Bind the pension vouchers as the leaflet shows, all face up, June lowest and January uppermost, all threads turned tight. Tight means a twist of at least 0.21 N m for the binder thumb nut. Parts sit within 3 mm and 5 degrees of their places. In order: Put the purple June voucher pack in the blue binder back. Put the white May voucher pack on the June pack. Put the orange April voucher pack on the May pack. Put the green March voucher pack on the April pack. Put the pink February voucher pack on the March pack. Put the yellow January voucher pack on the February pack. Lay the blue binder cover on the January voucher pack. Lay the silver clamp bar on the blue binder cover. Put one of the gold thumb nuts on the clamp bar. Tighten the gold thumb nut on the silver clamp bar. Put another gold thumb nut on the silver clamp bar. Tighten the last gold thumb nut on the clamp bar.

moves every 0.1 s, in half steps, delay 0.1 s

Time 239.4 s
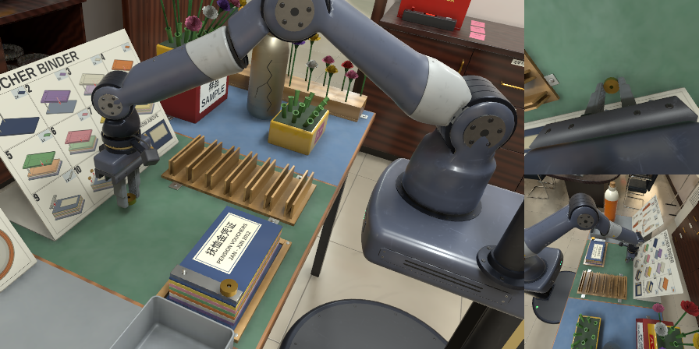C536 R448651424504600500459502409027e515543422

R577460410503500493500
R579458411502502494500
R578458413503504497500
R578460413502504501500
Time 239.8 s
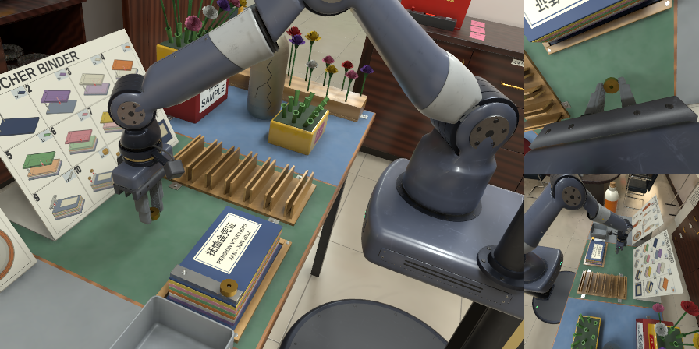C536 R465642404508600503458506410027e525529411

R578460413500504504500
R578460413500502504500
R574464413500498506500
R568468417498496506500
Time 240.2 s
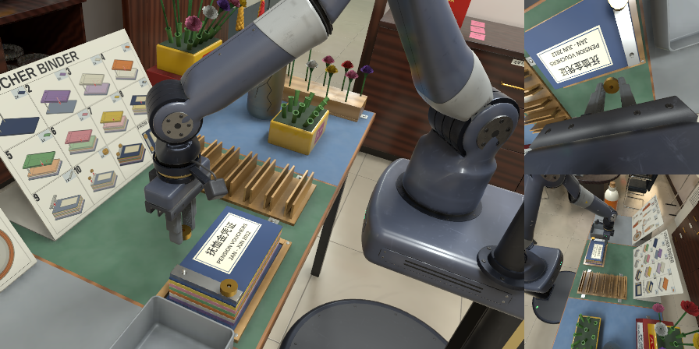C536 R481634384503600504457505410027e538517401

R561472430496496505500
R549480442494496504500
R534490458
R521498474497498501500
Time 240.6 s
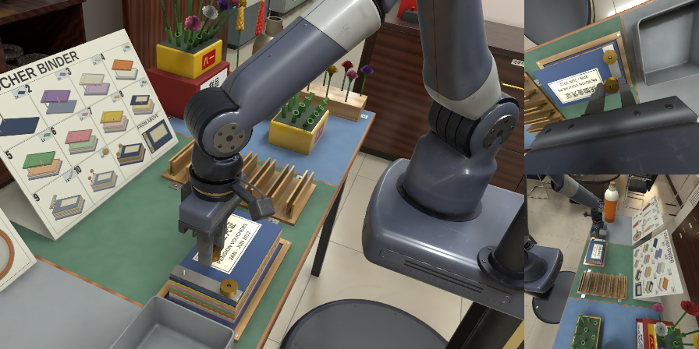C536 R492630370500600501459501409027e547512396

R508500490
R503498499
hold
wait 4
R485506509
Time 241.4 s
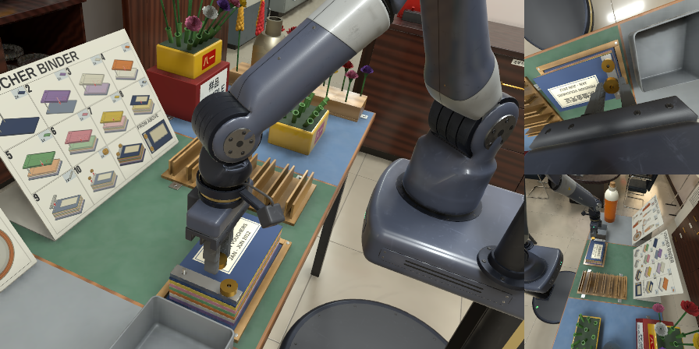C536 R493630369500600500459500409027e547512396

R467512517
R457516521
R455520521
R463522517501500503500
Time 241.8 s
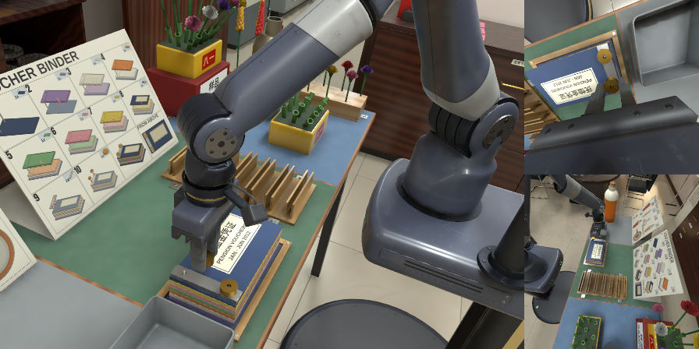C536 R485633372500600500459500409027e541516397

R472524515
R484520509
R491516505
R497508503
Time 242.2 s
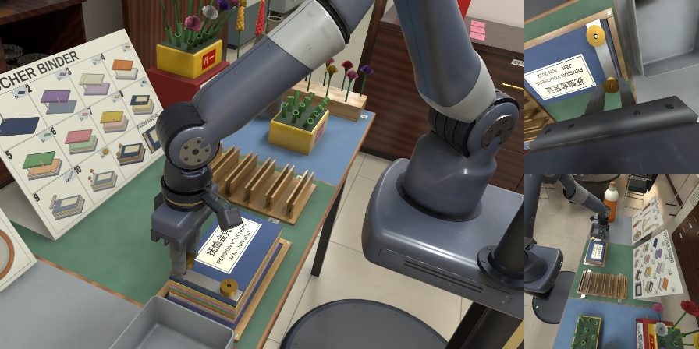C536 R480638375500600501459501409027e536520397

R501502503
hold
hold
hold
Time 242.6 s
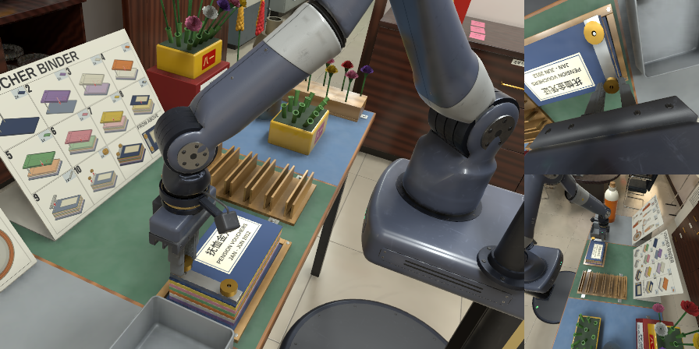C536 R479639375499600501459500409027e536521397

R502502501
R503504499
R500504500
R499504502
R501502503
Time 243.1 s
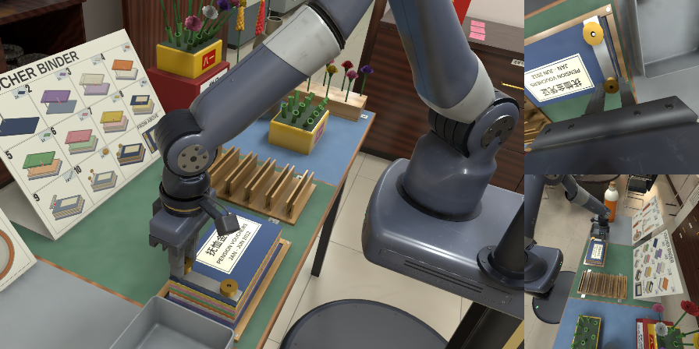C536 R479640375499600501459500409027e536521396

R501504503
R502500501
R503500499
hold
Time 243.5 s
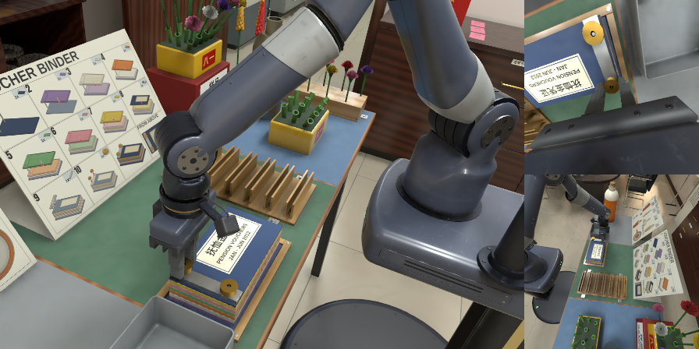C536 R479641375499600501459500409027e535521396

R500500500
hold
R499500502
R501502503
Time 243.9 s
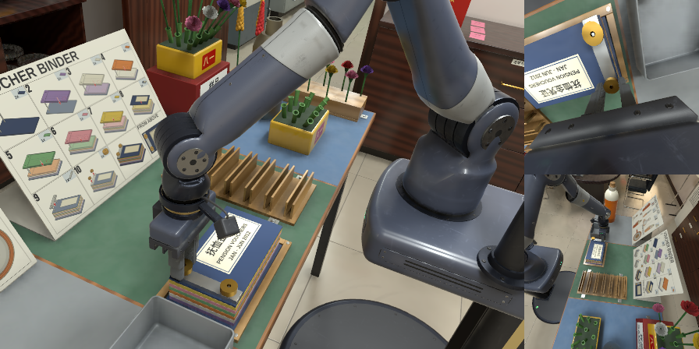C536 R479641375500600501459501409027e535522396

R500502500
R500506500
hold
R502498501
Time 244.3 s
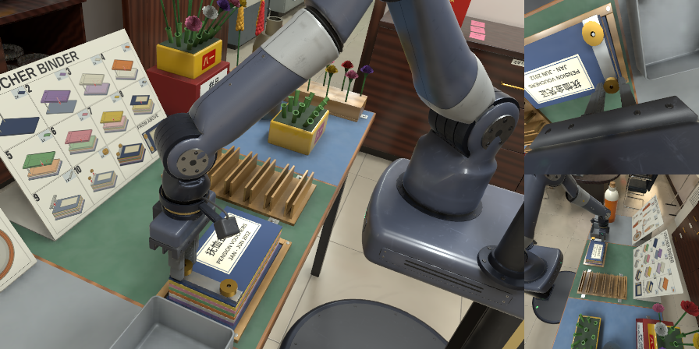C536 R479641375500600501459501409027e535522396

hold
hold
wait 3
R500498500500540500500
R500498500500578500500
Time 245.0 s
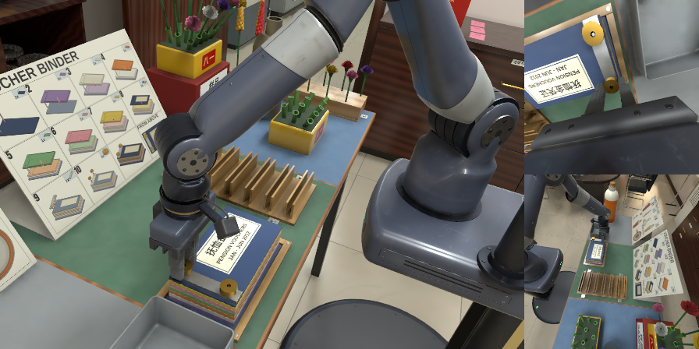C536 R479641375500600501456501410027e535522396

R500498500499590502500
R500498500499590502500
R500498500499592502500
R500498500499592502500
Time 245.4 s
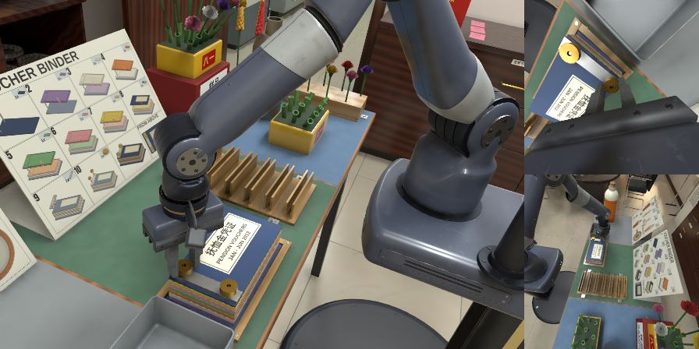C536 R480641375500600501409500459027e535522396

R500498500499590502500
R500498500499592502500
R500498500501592503500
R500498500501592503500
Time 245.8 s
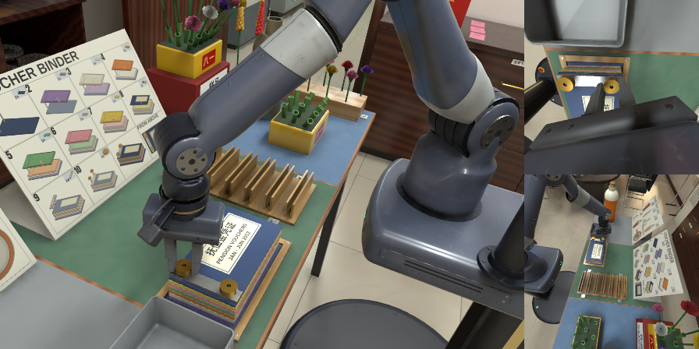C536 R480641375500600500404500527027e535522396

R500498500501592503500
R497500501501586503510
R497500501501554503508
hold
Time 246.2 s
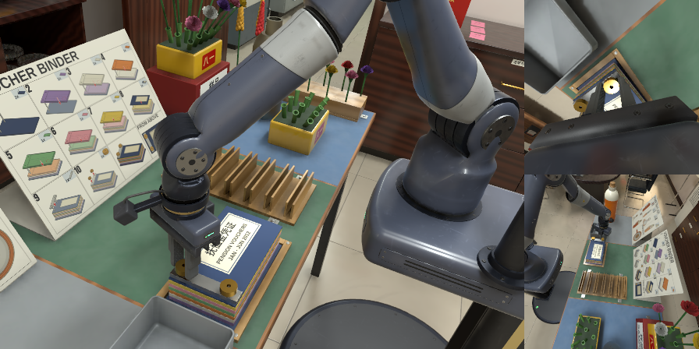C536 R479641375500600500439500579033e535522396

R504498501
R504498501499492502500
R502498501500454500500
R500498500500412500500
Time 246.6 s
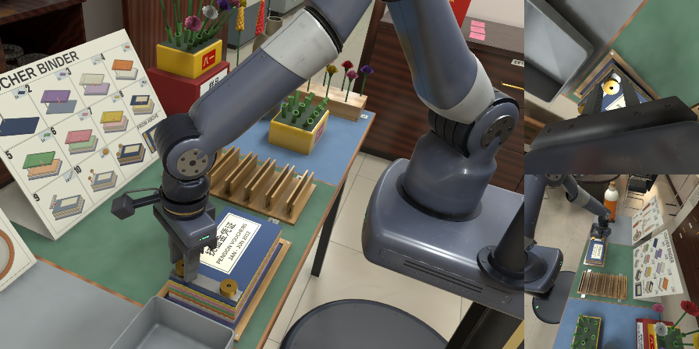C536 R479642375499600501436499577035e535522396

R502498501500394500500
R501498503500390500500
R501498503500390500500
R502498501501392498500
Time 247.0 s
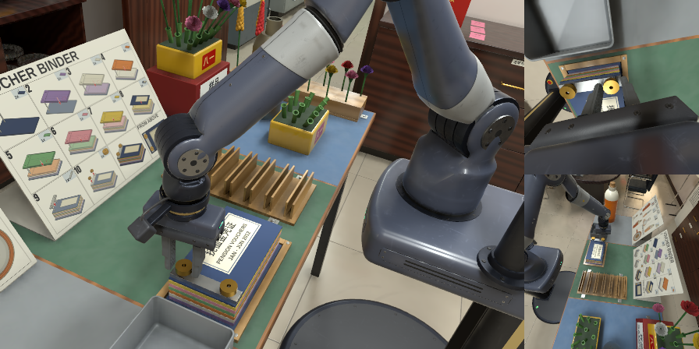C536 R479641375499600501400499507035e535522396

R502498501501392498500
R502498501498390499500
R502498501498390499500
R502498501500392500500
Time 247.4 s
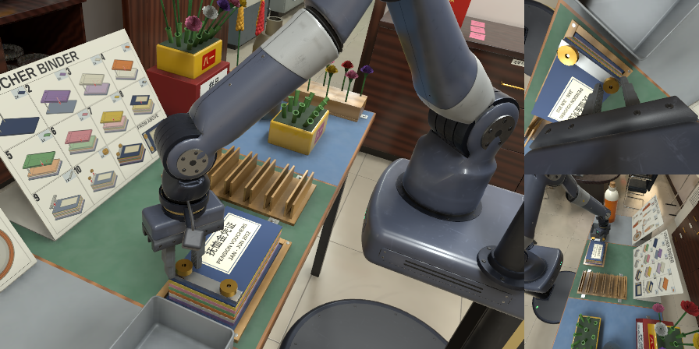C536 R479641375499600500428500431035e535522396

R502498501500392500500
R502498501501390498500
R501498503501392498500
R502500501500390500500
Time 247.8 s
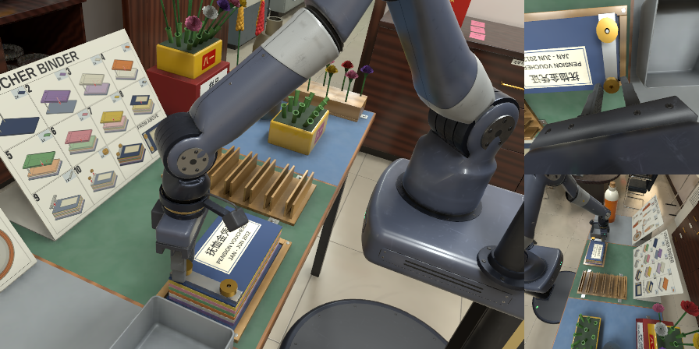C536 R479641375500600501503501400035e535522396

R502498501500390500500
R502498501500392500500
R501498503500392500500
R501498503500390500500
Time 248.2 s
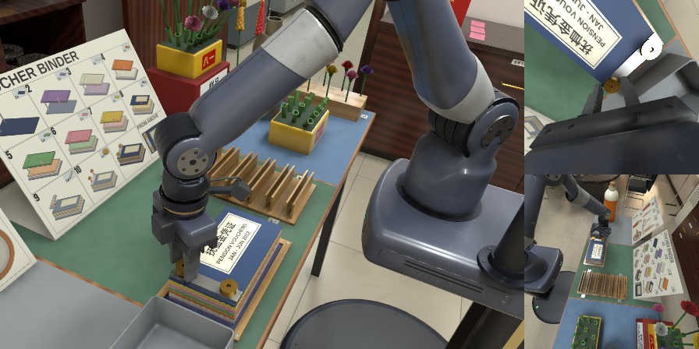C536 R479641375499600500576501435035e535522396

R502498501500392500500
R502498501500390500500
R502498501501392498500
R502498501501390498500
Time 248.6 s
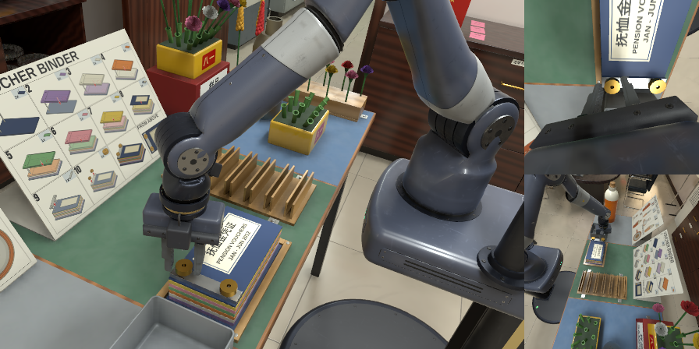C536 R479641375499600500599501513035e535522396

R502500501500392500500
R502498501500390500500
R502498501500392500500
R502498501500392500500
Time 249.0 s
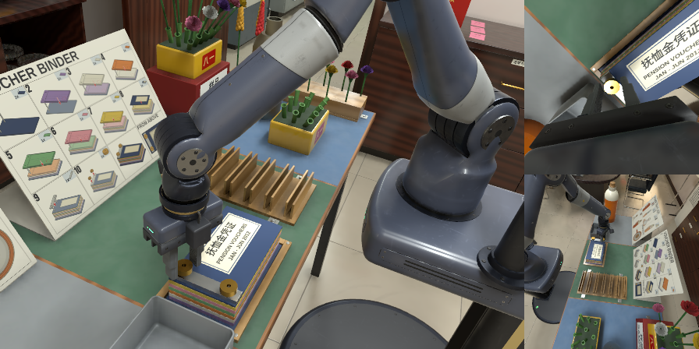C536 R479641375500600501557500582035e535522396

R501498503500390500500
R501498503498398499500
R502498501498436499500
R502498501500478500500
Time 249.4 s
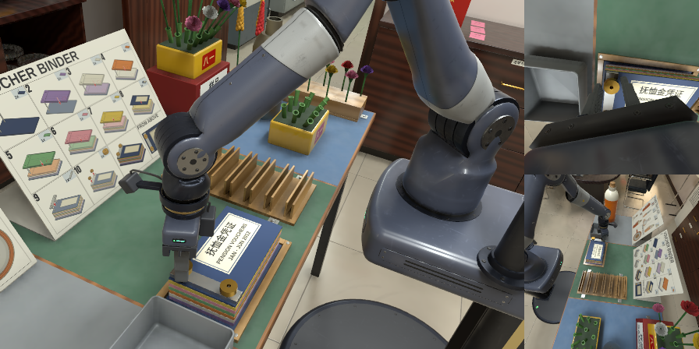C536 R479641375500600500484500599035e535522396

hold
hold
R502500501500544500465
R502500501500588500500
